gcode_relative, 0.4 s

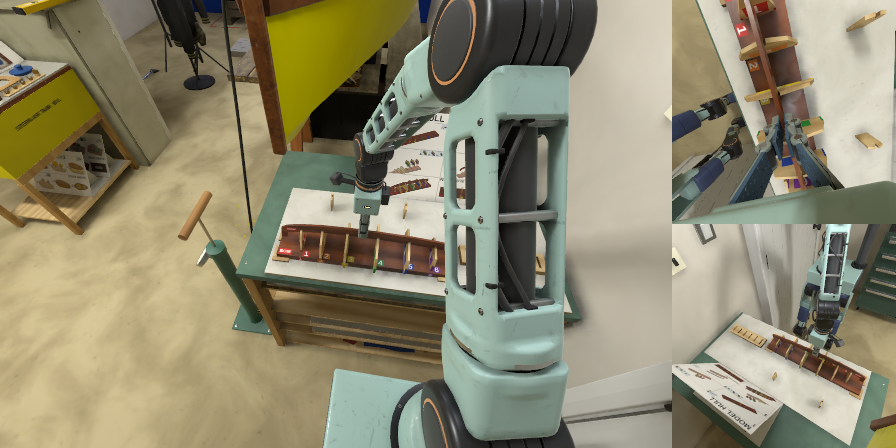R 485 146 132, 0 0 -100, 100 1 0, 5. Base. Head 9 52. Camera -5 147 772, 61 10 -78, 15 -99 0

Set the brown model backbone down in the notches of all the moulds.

G91 G1 X-0.1 Y-0.1 Z-15.2 A0.0 B0.0 C0.0 S0.0
